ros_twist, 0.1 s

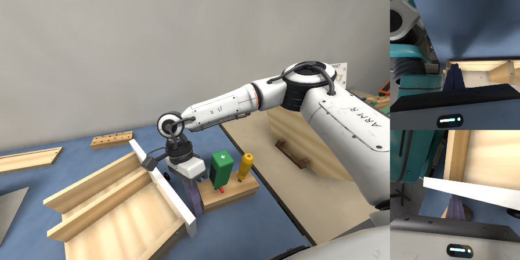R 284 -75 53, -50 -10 -86, 80 35 -50, 0. L 176 246 42, 12 -87 -49, 96 22 -17, 0. Base. Camera 151 -26 469, 73 -23 -64, -30 -95 0

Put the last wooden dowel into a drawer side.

right_twist: {linear: {x: 0.000, y: 0.000, z: 0.000}, angular: {x: 0.00, y: 0.00, z: 0.00}}
right_gripper: {position: 0.000}
left_twist: {linear: {x: 0.188, y: 0.020, z: 0.078}, angular: {x: 0.48, y: -0.37, z: -0.70}}
left_gripper: {position: 0.005}
cmd_vel: {linear: {x: 0.000, y: 0.000}, angular: {z: 0.00}}
